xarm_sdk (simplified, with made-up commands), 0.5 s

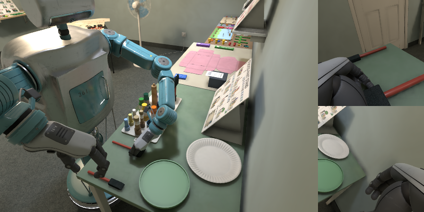R 488 -333 1073, 0 0 -100, 92 39 0, 36, tips 15 21 124, 22 72 125, 4 72 125. L 398 -53 778, -48 0 -88, -1 100 0, 30, tips 15 -14 124, 15 -75 125, 6 -44 70. Base. Camera 737 -463 1419, -37 71 -61, 89 45 -1
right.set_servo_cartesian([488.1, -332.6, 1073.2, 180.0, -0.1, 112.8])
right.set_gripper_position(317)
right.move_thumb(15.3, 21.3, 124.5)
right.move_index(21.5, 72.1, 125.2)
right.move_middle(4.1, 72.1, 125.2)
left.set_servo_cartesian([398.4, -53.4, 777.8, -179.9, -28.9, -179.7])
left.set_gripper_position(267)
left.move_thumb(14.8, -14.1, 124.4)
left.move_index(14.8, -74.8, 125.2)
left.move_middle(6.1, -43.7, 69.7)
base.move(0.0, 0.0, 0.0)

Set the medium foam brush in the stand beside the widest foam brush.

right.set_gripper_position(322)
right.move_thumb(15.4, 20.8, 124.5)
right.move_middle(4.2, 71.3, 125.2)
left.set_servo_cartesian([398.6, -52.8, 855.5, -179.8, -19.8, -179.2])
left.set_gripper_position(132)
left.move_thumb(15.8, -31.6, 122.3)
left.move_index(16.5, -57.9, 122.5)
left.move_middle(6.2, -43.7, 64.4)
